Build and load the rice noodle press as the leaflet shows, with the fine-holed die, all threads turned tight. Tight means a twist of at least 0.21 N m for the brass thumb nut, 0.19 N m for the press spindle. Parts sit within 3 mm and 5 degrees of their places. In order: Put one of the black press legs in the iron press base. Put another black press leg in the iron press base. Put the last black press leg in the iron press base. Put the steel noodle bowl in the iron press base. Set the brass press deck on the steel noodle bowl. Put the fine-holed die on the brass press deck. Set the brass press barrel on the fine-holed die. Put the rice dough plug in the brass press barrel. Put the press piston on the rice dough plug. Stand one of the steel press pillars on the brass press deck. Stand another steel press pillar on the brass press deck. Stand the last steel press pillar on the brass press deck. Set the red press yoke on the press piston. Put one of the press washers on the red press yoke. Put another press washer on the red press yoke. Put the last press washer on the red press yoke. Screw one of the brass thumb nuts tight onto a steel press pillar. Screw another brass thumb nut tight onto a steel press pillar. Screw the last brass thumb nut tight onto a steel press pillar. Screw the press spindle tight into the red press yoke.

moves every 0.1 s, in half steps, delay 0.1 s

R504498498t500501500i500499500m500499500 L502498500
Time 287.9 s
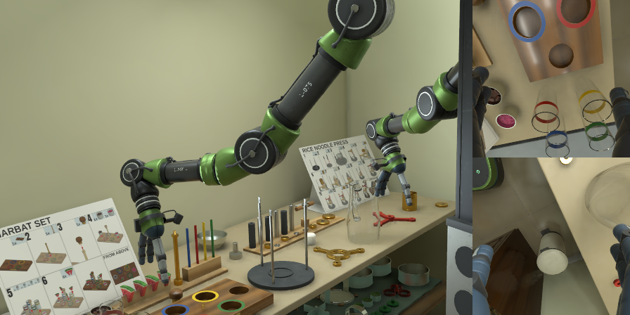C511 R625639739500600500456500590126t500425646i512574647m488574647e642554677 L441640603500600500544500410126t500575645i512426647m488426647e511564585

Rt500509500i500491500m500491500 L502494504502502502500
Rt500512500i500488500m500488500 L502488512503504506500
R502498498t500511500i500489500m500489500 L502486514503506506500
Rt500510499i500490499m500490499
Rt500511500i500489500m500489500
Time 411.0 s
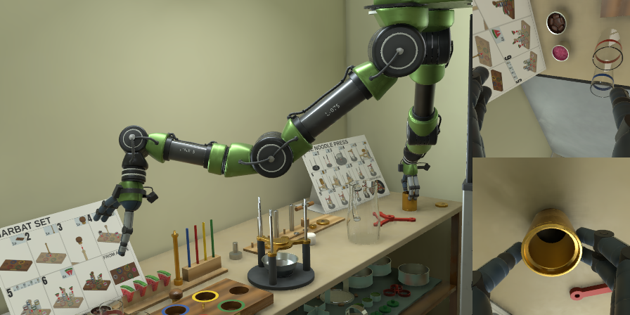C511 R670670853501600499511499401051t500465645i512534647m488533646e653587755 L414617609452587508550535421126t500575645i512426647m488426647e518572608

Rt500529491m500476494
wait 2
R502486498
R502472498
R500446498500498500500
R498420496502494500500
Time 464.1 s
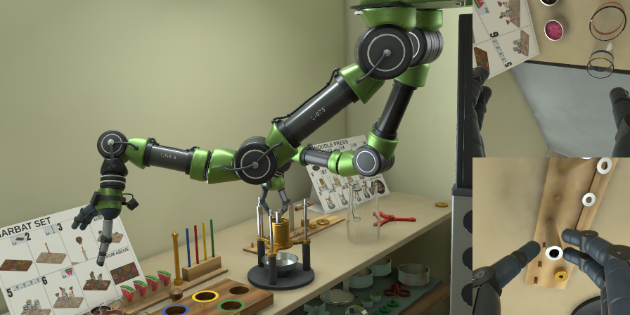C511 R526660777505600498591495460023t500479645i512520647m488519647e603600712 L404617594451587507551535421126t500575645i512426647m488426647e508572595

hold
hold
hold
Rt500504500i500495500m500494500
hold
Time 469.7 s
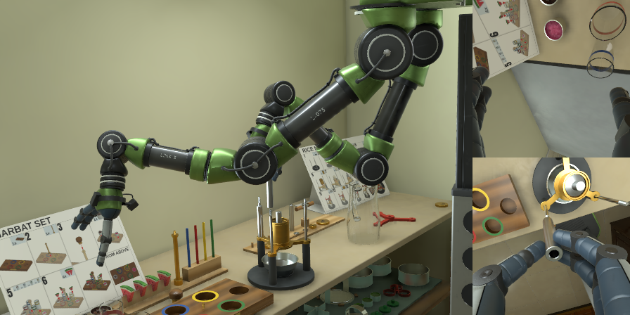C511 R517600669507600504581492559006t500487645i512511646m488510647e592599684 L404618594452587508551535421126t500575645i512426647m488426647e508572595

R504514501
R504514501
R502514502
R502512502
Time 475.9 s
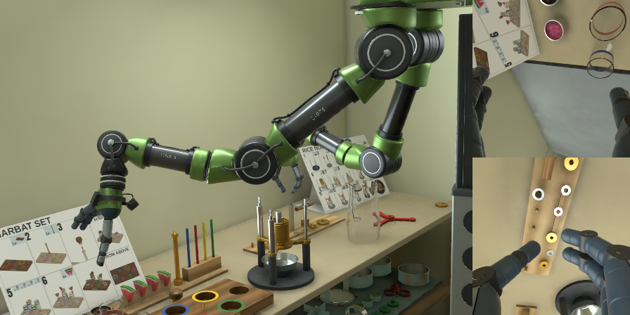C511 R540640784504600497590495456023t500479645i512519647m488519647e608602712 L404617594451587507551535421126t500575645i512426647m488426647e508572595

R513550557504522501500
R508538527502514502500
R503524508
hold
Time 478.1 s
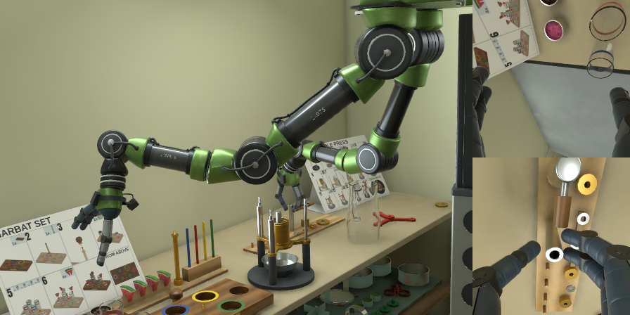C511 R541661794505600498583495444023t500479645i512519647m488519647e607600717 L404617594451587507551535421126t500575645i512426647m488426647e508572595

Rt500505500i500495500m500494500
Rt500505500i500494500m500494500
Rt500505500i500495500m500494500
Rt500501500i500494500m500497500
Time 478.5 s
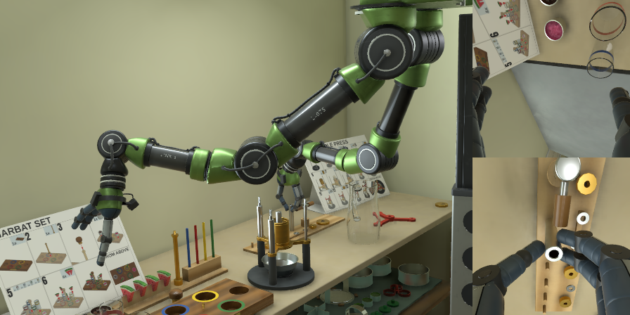C511 R541660794505600498583495444012t500485646i512514647m488513647e607600717 L404617594451587507551535421126t500575645i512426647m488426647e508572595

Rt500503498i500498498m500497498
Rt500507497i500495498m500494497
Rt500512495i500494496m500492496
Ri500493497
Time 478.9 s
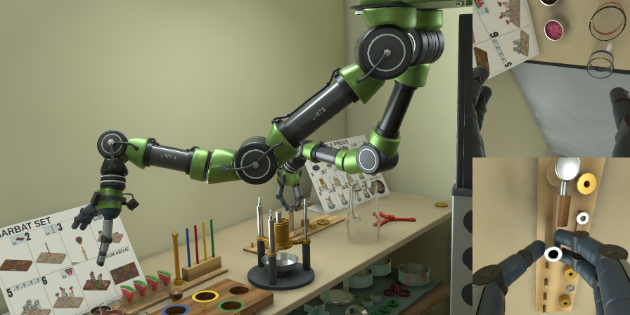C511 R541661793505600498583495444008t500486645i512511647m488511647e607600717 L404617594451587507551535421126t500575645i512426647m488426647e508572595

Rm500491497
Ri500493497
hold
hold
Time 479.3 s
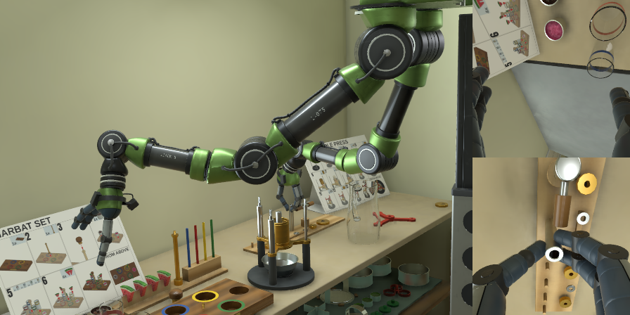C511 R541661794505600498583495444007t500488645i512511646m488511647e607600717 L404617594451587507551535421126t500575645i512426647m488426647e508572595

hold
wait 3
R502484498
R502468498
R501448494500496502500
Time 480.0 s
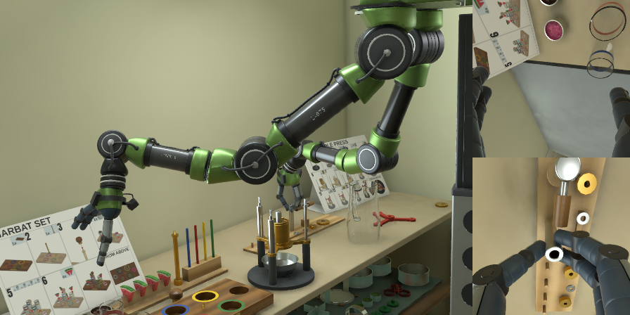C511 R541660793505600498583495444007t500487645i512511646m488511647e607600717 L404617594451587507551535421126t500575645i512426647m488426647e508572595

R502434486500492502500
R503422459500484500500
R505414429500476500500
R505408397500470500500
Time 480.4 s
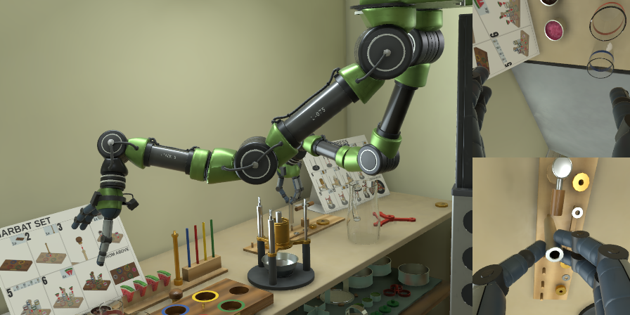C511 R541651791504600498585496448007t500488645i512511646m488511647e608600715 L404617594451587507551535421126t500575645i512426647m488426647e508572595

R508404376498466500500
R506404360498464498500
R508408356498464498500
R507410352498464498500
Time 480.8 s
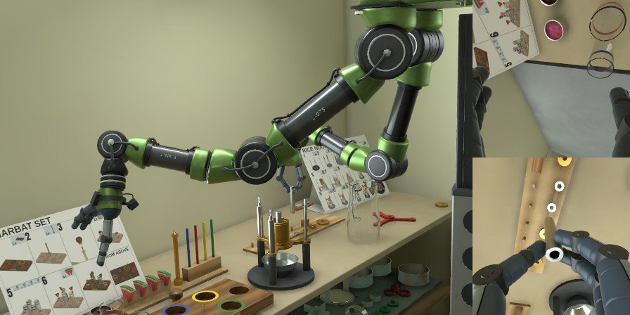C511 R542636773504600499593496463007t500488645i512511646m488511647e612604706 L404617594451587507551535421126t500575645i512426647m488426647e508572595

R507412352498464500500
R509414350498464500500
R509416350498464500500
R509416348498464498500
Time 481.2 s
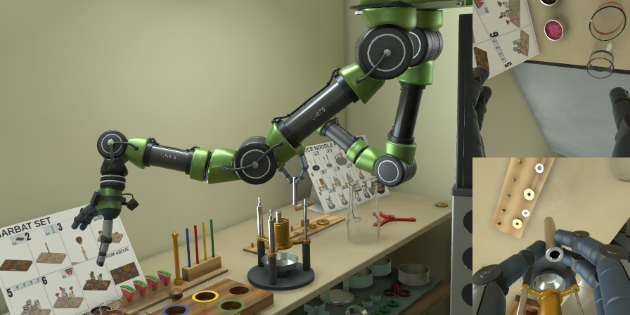C511 R543622749504600500598496483007t500488645i512511646m488511647e617606698 L404617594452587507551535421126t500575645i512426647m488426647e508572595

R509416348498464498500
R509418348498464498500
R509422348498464498500
R507426350498464500500
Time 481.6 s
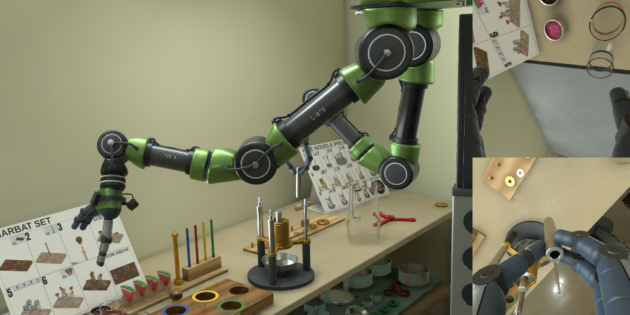C511 R544608725505600501600495503007t500488645i512511646m488511647e618606693 L404617594451587507551535421126t500575645i512426647m488426647e508572595

R508432354496464501500
R507446368496464501500i500493498m500490496
R508464386496466499500
R506490421498472498500
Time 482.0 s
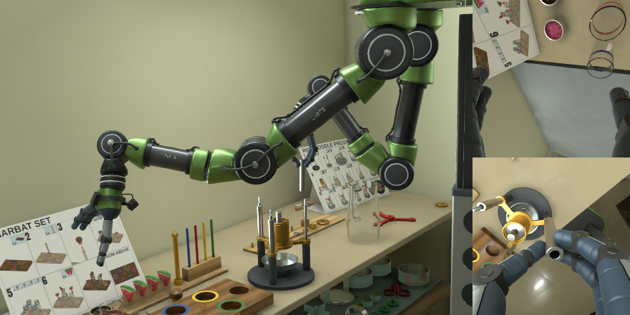C511 R544597701504600502597496523007t500488645i512511646m488511647e615606691 L404618594451587507551535421126t500575645i512426647m488426647e508572595

R504510453498480498500
R503516479
hold
hold
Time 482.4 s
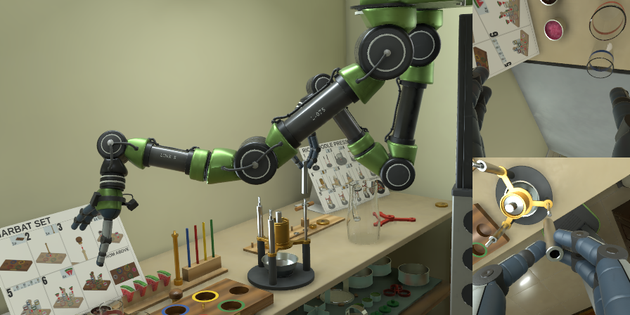C511 R545597691505600502593495536007t500488645i512511647m488511647e615606690 L404618594452587508551535421126t500575645i512426647m488426647e508572595

hold
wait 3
R504500501
hold
hold
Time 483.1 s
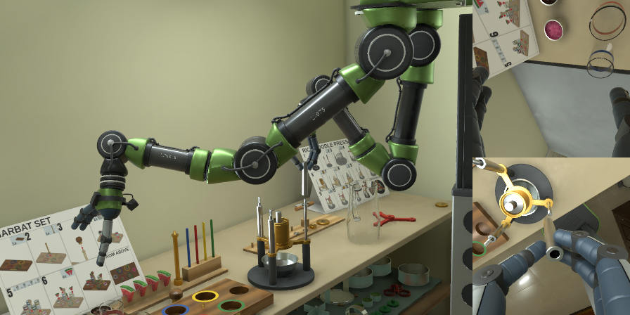C511 R545598691505600502593495536007t500488645i512511647m488511647e615606690 L404618594452587507551535421126t500575645i512426647m488426647e508572595

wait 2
R502502504
R501504506502500498500
R499506510
R500506512503500496500
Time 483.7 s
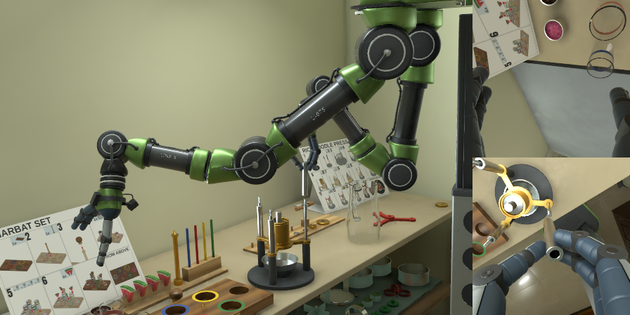C511 R545598691505600502593495536007t500488645i512511647m488511647e616606690 L404618594452587507551535421126t500575645i512426647m488426647e508572595

R500508512
R501508510
R501510506502500498500
R502512504
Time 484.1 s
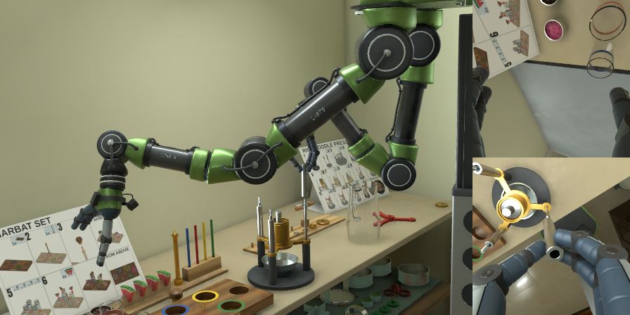C511 R544600693507600503593492536007t500488645i512511647m488511647e615606690 L404618594452587507551535421126t500575645i512426647m488426647e508572595

R502514502
R504514499
R504514499
R504512499
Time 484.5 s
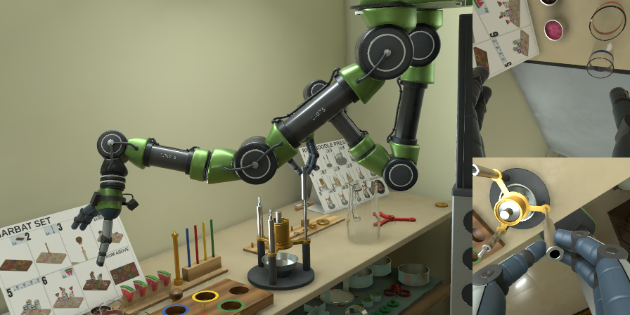C511 R544602693508600504593491536007t500488645i512511647m488511647e617606690 L404618594451587507551535421126t500575645i512426647m488426647e508572595

R502508500
R502504502
hold
hold
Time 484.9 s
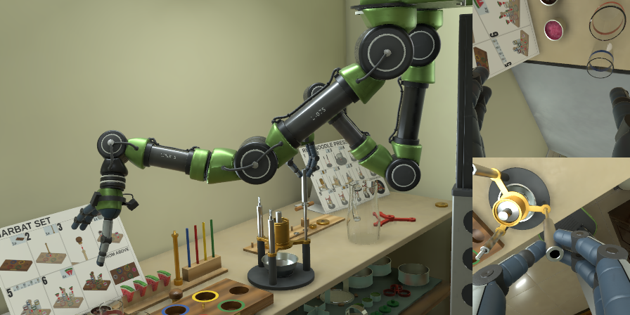C511 R544604693508600504593491536007t500488645i512511647m488511647e619606689 L404618594452587507551535421126t500575645i512426647m488426647e508572595

hold
R504506499
R504516499
R504526499
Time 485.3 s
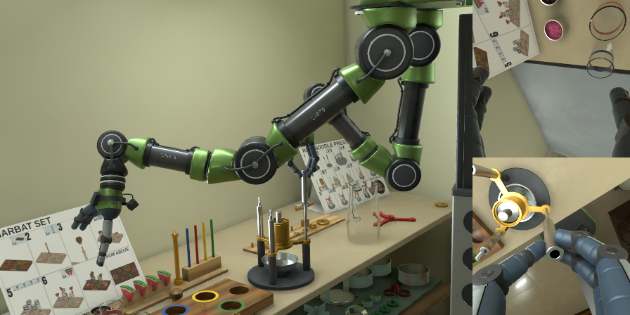C511 R544604693508600504593491536007t500488645i512511647m488511647e619606689 L404618594452587507551535421126t500575645i512426647m488426647e508572595

R502532500
R502542502
R502556502t500509497i500493497m500490495
R504570501
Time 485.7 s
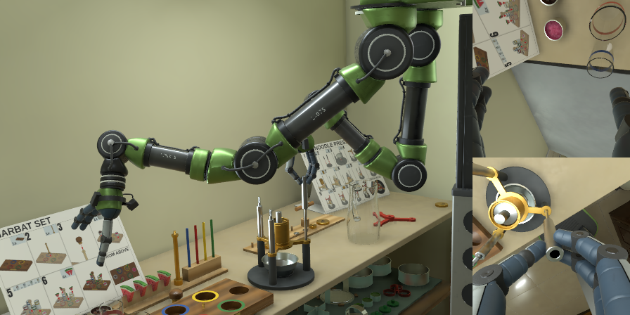C511 R544610693508600504593491536007t500488645i512511647m488511647e623607689 L404618594451587507551535421126t500575645i512426647m488426647e508572595

R504578499
R504582499
R504582499
R504574501
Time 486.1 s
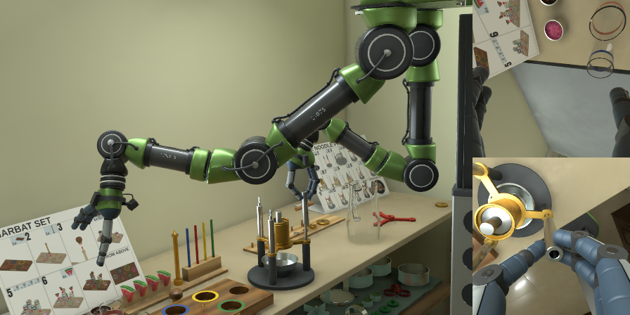C511 R544623693508600504593491536006t500487645i512511646m488510646e631607688 L404618594451587507551535421126t500575645i512426647m488426647e508572595

R502560502
R504544501
R502528500
R504516499
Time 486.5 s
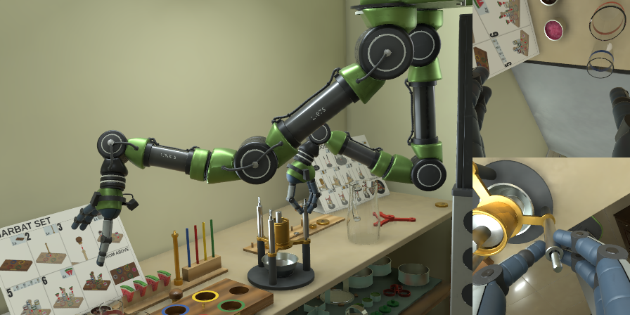C511 R544633693508600504593491536006t500487645i512511646m488510646e636607687 L404618594451587507551535421126t500575645i512426647m488426647e508572595

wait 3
R502500502t500507497i500495498m500493497
Rt500502499i500498499m500498499
Rt500499500i500501500m500501500
Rt500498500i500502500m500502500
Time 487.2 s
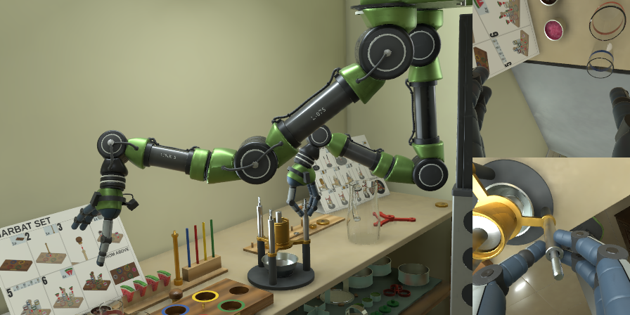C511 R544635693508600504593491536008t500487645i512511646m488511646e638606687 L404618594451587507551535421126t500575645i512426647m488426647e508572595

Rt500497500i500503500m500503500
Rt500496500i500504500m500504500
Rt500488500i500514500m500514500
Rt500481500i500520500m500520500
Rt500475500i500525500m500525500
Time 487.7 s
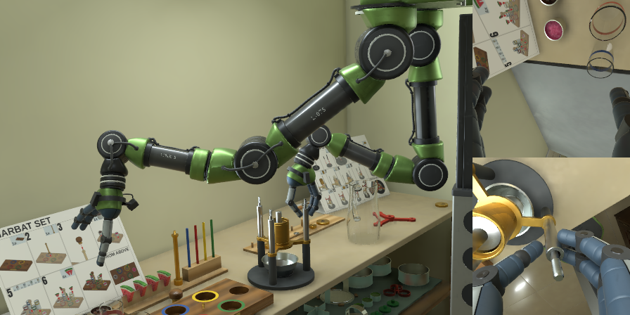C511 R544635693508600504593491536019t500481645i512517647m488517647e638606687 L404618594451587507551535421126t500575645i512426647m488426647e508572595

Rt500473500i500527500m500527500
Rt500473500i500528500m500528500
Rt500474500i500528500m500528500
Rt500480499
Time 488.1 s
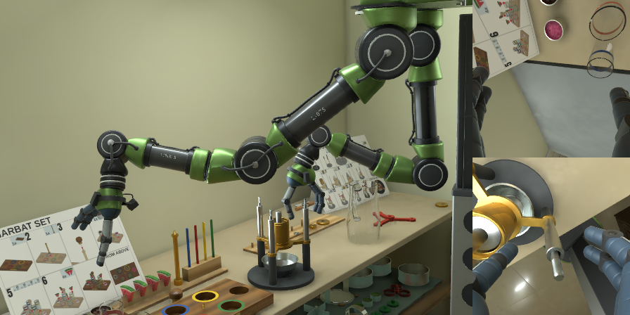C511 R544635693508600504593491536081t500450646i512548647m488548647e638606687 L404617594451587507551535421126t500575645i512426647m488426647e508572595

Rt500486499i500512499m500512499
Rt500494499
Rt500498500
R502496500
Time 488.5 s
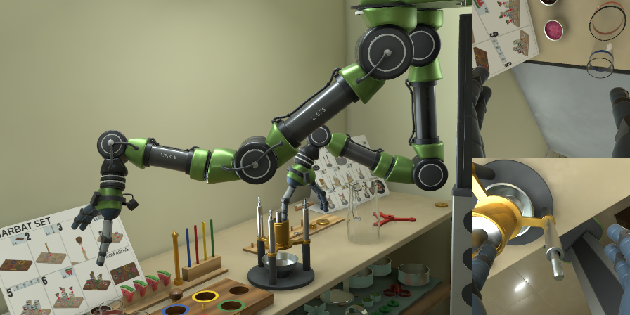C511 R544635693508600504593491536122t500429645i512568647m488568647e638606687 L404618594452587507551535421126t500575645i512426647m488426647e508572595

R502484500
R502468500
R502448500
R503430506
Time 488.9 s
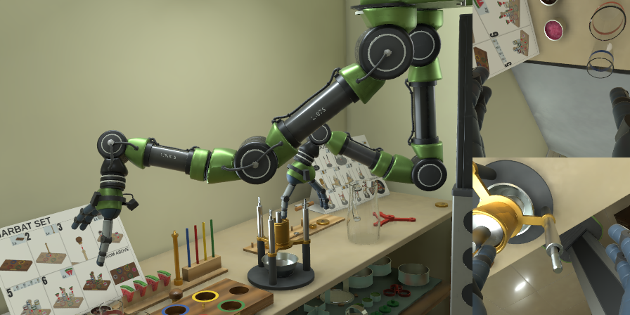C511 R544632693508600504593491536123t500429645i512569647m488569647e637607687 L404617594451587507551535421126t500575645i512426647m488426647e508572595

R501422536500506500500
R499422575500510502500
R503440621498514502500
R510460654500516502500
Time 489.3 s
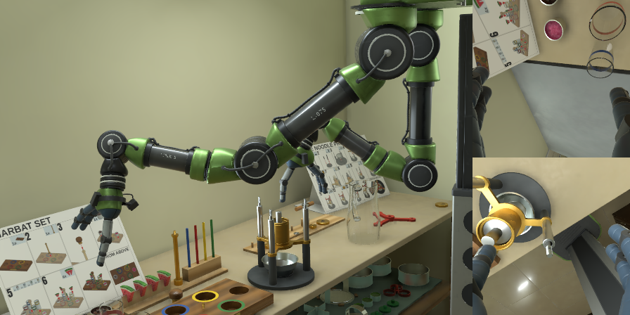C511 R544620700507600503594492533123t500429645i512569647m488569647e631607688 L404618594451587508551535421126t500575645i512426647m488426647e508572595

R520478673500518502500
R531490680500518502500
R543496680500518502500
R555502676502516502500
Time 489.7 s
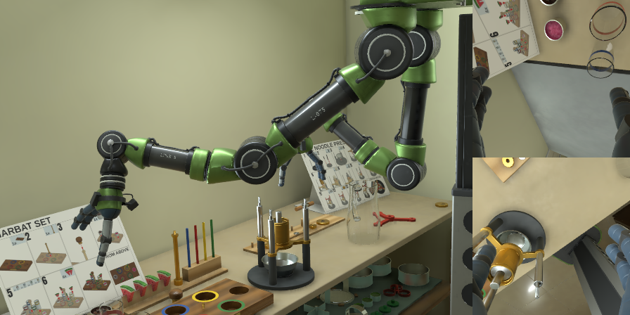C511 R547616727506600502597494524123t500429645i512569647m488569647e623607691 L404618594452587508551535421126t500575645i512426647m488426647e508572595

R565504673502516502500
R576508668502516502500
R587508662502518502500
R597512657502518502500
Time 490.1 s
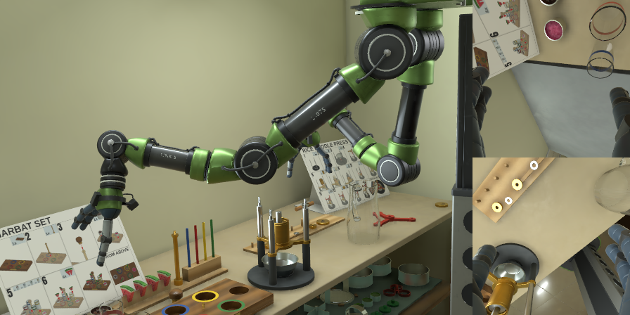C511 R557617755505600501599495515123t500429645i512569647m488569647e619606699 L404617594451587508551535421126t500575645i512426647m488426647e508572595

R608514650502518502500
R617518642500518500500
R628520633500518500500
R635524624500518500500
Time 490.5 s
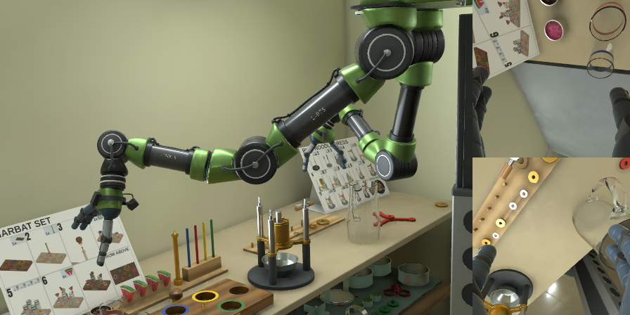C511 R574619779503600500600496505123t500429645i512569647m488569647e619604708 L404617594451587507551535421126t500575645i512426647m488426647e508572595

R643528613502518502500
R648534602502516502500
R655540591502516502500
R658548581502516500500
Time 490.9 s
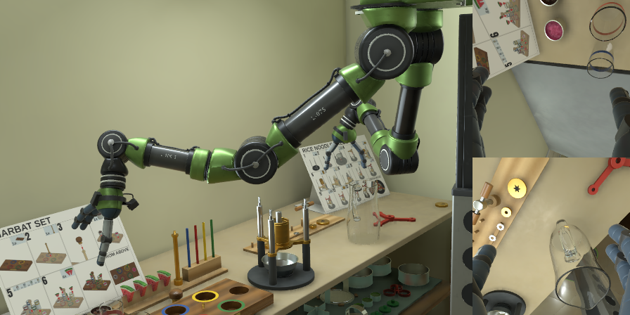C511 R597624798502600500600498495123t500429645i512569647m488569647e624602717 L404617594451587507551535421126t500575645i512426647m488426647e508572595

R660556568502516500500
R661566558500516500500
R657580548500516502500
R652594537500516502500
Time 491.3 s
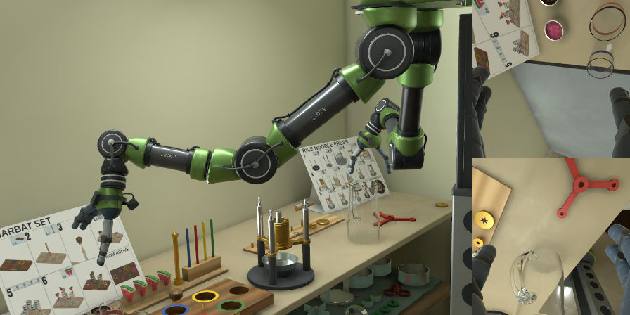C511 R623633809501600500599499486123t500429645i512569647m488569647e631600723 L404617594451587507551535421126t500575645i512426647m488426647e508572595

R637610527502514500500
R617622517502512500500
R586622507502510500500
R557614503
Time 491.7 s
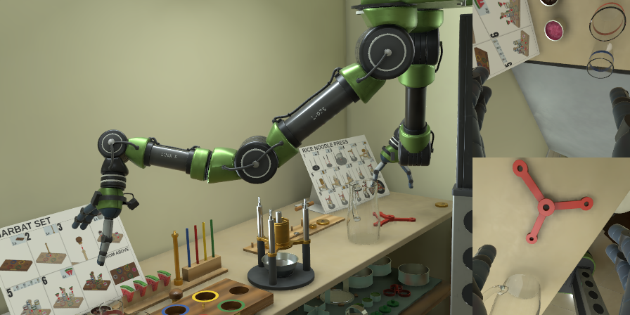C511 R644650814500600500598500478123t500429645i512569647m488569647e639598727 L404617594451587507551535421126t500575645i512426647m488426647e508572595

R530594498502506498500
R514572498
R506544497
hold
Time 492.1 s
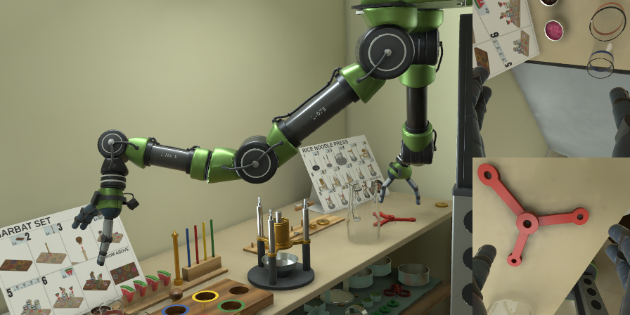C511 R650666814500600500597500475123t500429645i512569647m488569647e641597728 L404617594451587507551535421126t500575645i512426647m488426647e508572595

R502506498500500500500
hold
hold
R500498498
hold
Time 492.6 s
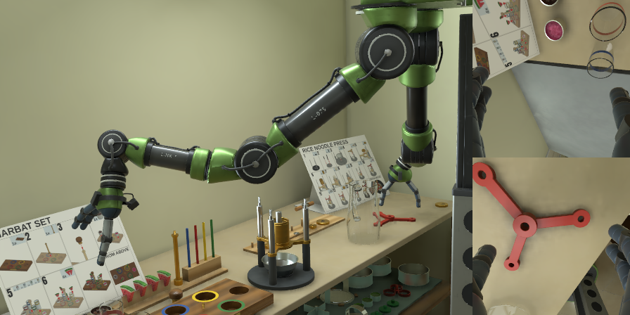C511 R650667814500600500597500475123t500429645i512569647m488569647e642597729 L404617594451587507551535421126t500575645i512426647m488426647e508572595

hold
R498498496
hold
hold
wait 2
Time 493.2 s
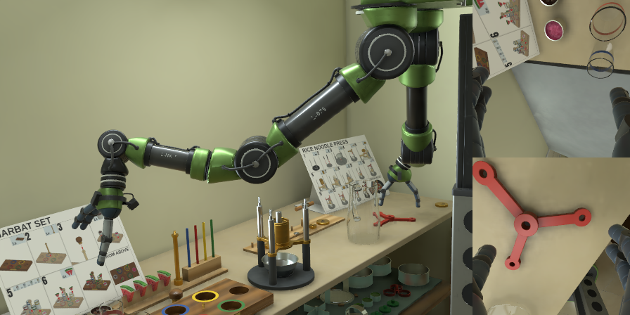C511 R649667814500600500597500475123t500429645i512569647m488569647e641597728 L404617594451587507551535421126t500575645i512426647m488426647e508572595

R504510503
R507526509
R507544511
R505554509502498500500
R505556505
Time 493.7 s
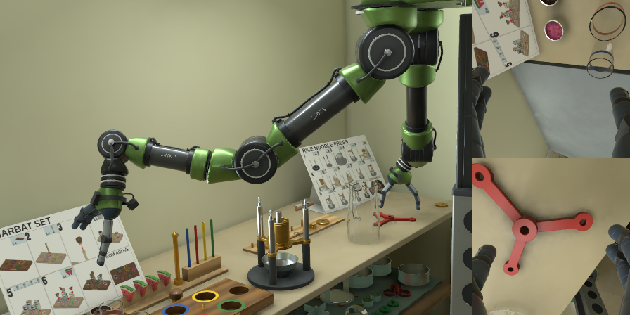C511 R650671815500600500597500475123t500429645i512569647m488569647e642596731 L404617594451587507551535421126t500575645i512426647m488426647e508572595

R502552502
R502542500
R502532498
R502520498
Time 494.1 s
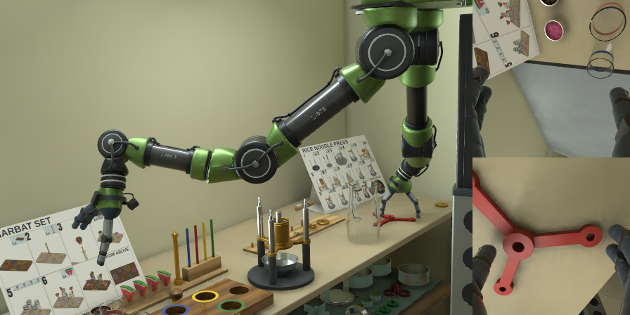C511 R650680816500600500597500476123t500429645i512569647m488569647e643593735 L404617594451587507551535421126t500575645i512426647m488426647e508572595

hold
hold
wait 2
Rt500505500i500495500m500495500
hold
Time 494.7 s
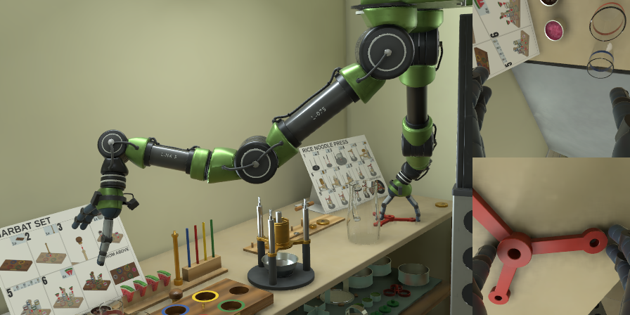C511 R650682816500600500597500476122t500429645i512569647m488569647e644592736 L404617594451587507551535421126t500575645i512426647m488426647e508572595

Rt500505500i500495500
Rt500505500i500495500m500496500
Rt500505500i500500499m500496500
Rt500505500i500501500m500495500
Rt500511502i500491502m500492502
Rt500523503i500479503m500483503
Rt500534501i500473502m500473502
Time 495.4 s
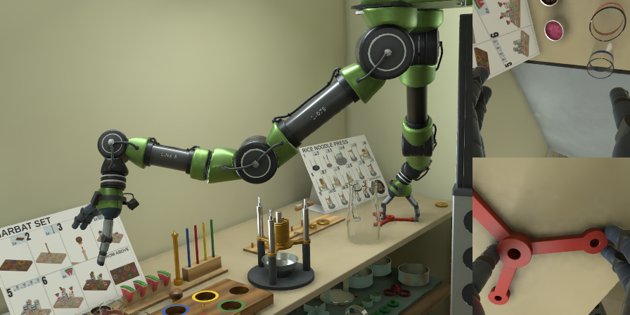C511 R650682816500600500597500476108t500438645i512563647m488562647e644592736 L404617594451587507551535421126t500575645i512426647m488426647e508572595

hold
Rt500533499i500472501m500473501
Rm500473501
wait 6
R504498499
hold
hold
hold
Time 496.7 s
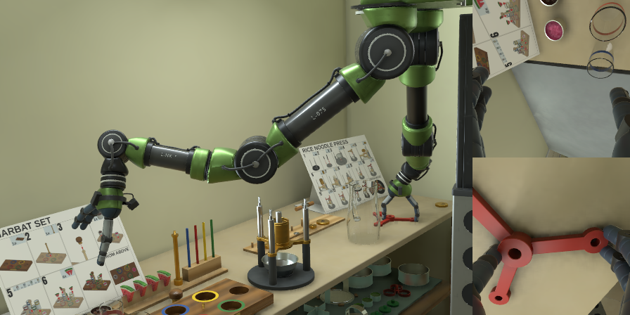C511 R651682816501600500597499476105t500440645i512563647m488561647e644592736 L404617594451587507551535421126t500575645i512426647m488426647e508572595

hold
R500486498
R496472501
R479452513502498500500
R457434528504494498500
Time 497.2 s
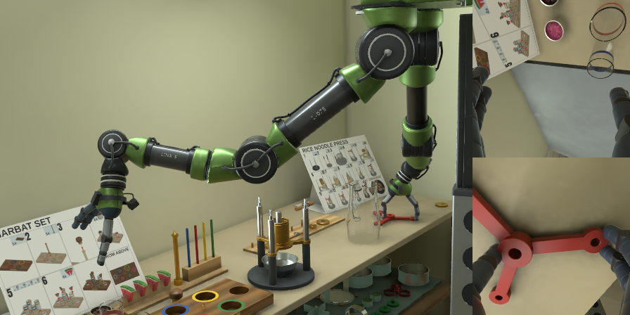C511 R650681817501600500597499476105t500440645i512563647m488561647e644593735 L404617594451587507551535421126t500575645i512426647m488426647e508572595

R425416544505488493500
R396404552505484491500
R373394550507482489500
R360392540507482489500
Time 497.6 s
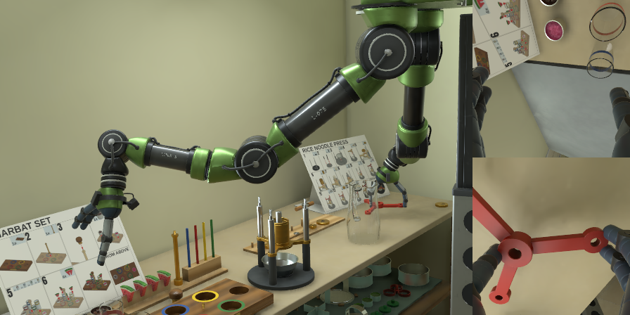C511 R638668824505600503598496482105t500440645i512563647m488561647e639593735 L404617594451587507551535421126t500575645i512426647m488426647e508572595

R354390525509480491500
R350392509509480491500
R350394491509480491500
R347396473507482491500
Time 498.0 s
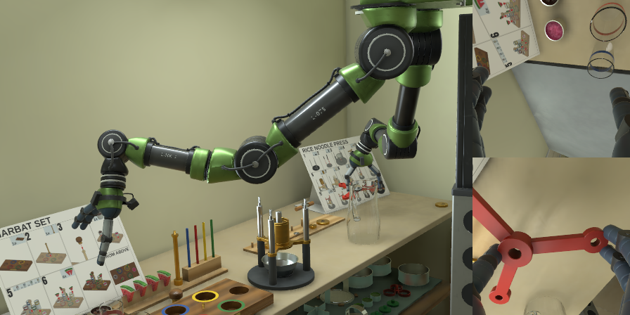C511 R614651829511599508599489493105t500440645i512563647m488561647e629594736 L404617594451587507551535421126t500575645i512426647m488426647e508572595

R351400455507482491500
R353404438507484491500
R359410419507484493500
R365418402505486493500
